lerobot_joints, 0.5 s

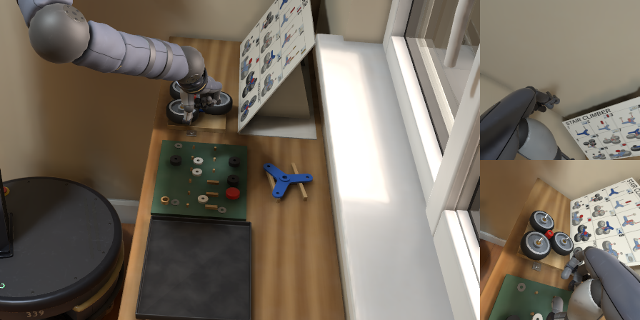R joints 37 79 -72 108 99 -31 -48, 402 -317 870, 0 0 -100, 52 86 0, 17, tips 17 24 106, 17 69 107, 6 43 73, -10 40 65, -21 39 59. L joints 87 -7 -36 71 26 -115 41, 610 -23 1313, 0 0 -100, -100 0 0, 96, tips 15 12 123, 21 -106 124, 4 -106 125, -13 -107 122, -28 -104 102. Torso joints 782. Camera 111 -1605 1815, 24 74 -63, 97 -24 8
{"right_j1.pos": 37.5, "right_j2.pos": 78.9, "right_j3.pos": -72.3, "right_j4.pos": 108.1, "right_j5.pos": 99.4, "right_j6.pos": -30.6, "right_j7.pos": -48.1, "right_grip.pos": 18, "right_thumb_x.pos": 16.6, "right_thumb_y.pos": 24.0, "right_thumb_z.pos": 105.8, "right_index_x.pos": 17.1, "right_index_y.pos": 68.7, "right_index_z.pos": 106.8, "right_middle_x.pos": 6.2, "right_middle_y.pos": 43.2, "right_middle_z.pos": 73.5, "right_ring_x.pos": -9.8, "right_ring_y.pos": 39.9, "right_ring_z.pos": 65.4, "right_little_x.pos": -21.2, "right_little_y.pos": 39.5, "right_little_z.pos": 59.2, "left_j1.pos": 87.1, "left_j2.pos": -6.6, "left_j3.pos": -36.4, "left_j4.pos": 71.4, "left_j5.pos": 26.0, "left_j6.pos": -115.1, "left_j7.pos": 41.2, "left_grip.pos": 100, "left_thumb_x.pos": 15.0, "left_thumb_y.pos": 12.0, "left_thumb_z.pos": 123.1, "left_index_x.pos": 21.1, "left_index_y.pos": -105.7, "left_index_z.pos": 124.2, "left_middle_x.pos": 4.0, "left_middle_y.pos": -106.2, "left_middle_z.pos": 125.3, "left_ring_x.pos": -12.5, "left_ring_y.pos": -106.9, "left_ring_z.pos": 121.5, "left_little_x.pos": -28.1, "left_little_y.pos": -104.4, "left_little_z.pos": 102.2, "t1.pos": 782.0}

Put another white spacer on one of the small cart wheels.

{"right_j1.pos": 31.9, "right_j2.pos": 80.3, "right_j3.pos": -75.7, "right_j4.pos": 103.9, "right_j5.pos": 83.9, "right_j6.pos": -15.1, "right_j7.pos": -21.6, "right_grip.pos": 20, "right_thumb_x.pos": 16.9, "right_thumb_y.pos": 23.0, "right_thumb_z.pos": 106.1, "right_index_x.pos": 17.0, "right_index_y.pos": 70.3, "right_index_z.pos": 107.6, "right_middle_x.pos": 6.2, "right_middle_y.pos": 44.1, "right_middle_z.pos": 73.9, "right_ring_x.pos": -9.8, "right_ring_y.pos": 39.9, "right_ring_z.pos": 66.7, "right_little_x.pos": -21.0, "right_little_y.pos": 39.5, "right_little_z.pos": 59.3, "left_j1.pos": 87.1, "left_j2.pos": -6.6, "left_j3.pos": -36.5, "left_j4.pos": 71.4, "left_j5.pos": 26.0, "left_j6.pos": -115.1, "left_j7.pos": 41.2, "left_grip.pos": 100, "left_thumb_x.pos": 15.0, "left_thumb_y.pos": 12.0, "left_thumb_z.pos": 123.1, "left_index_x.pos": 21.1, "left_index_y.pos": -105.7, "left_index_z.pos": 124.2, "left_middle_x.pos": 4.0, "left_middle_y.pos": -106.2, "left_middle_z.pos": 125.3, "left_ring_x.pos": -12.5, "left_ring_y.pos": -106.9, "left_ring_z.pos": 121.5, "left_little_x.pos": -28.1, "left_little_y.pos": -104.4, "left_little_z.pos": 102.2, "t1.pos": 782.0}
